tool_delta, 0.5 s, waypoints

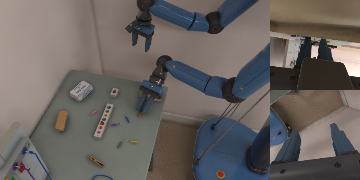R 11 816 998, -9 100 -2, -82 -6 57, 60. L 11 931 706, -46 56 -69, 83 0 -56, 18. Camera 955, -2 75 66, 100 2 0

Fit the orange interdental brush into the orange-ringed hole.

R500500500 L504500506501500500489
